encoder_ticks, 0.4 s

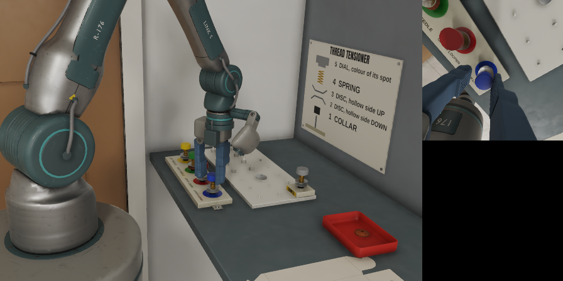R joints 25 23 126 -1 31 166, 413 -184 60, 0 -1 -100, -18 -98 1, 38. Torso joints 124. Base. Camera -549 -507 517, 89 32 -33, 34 -94 2
2337,2307,3480,2039,2404,3936,38,124,0,0,2048

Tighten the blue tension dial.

2340,2315,3462,2050,2415,3642,38,124,0,0,2048
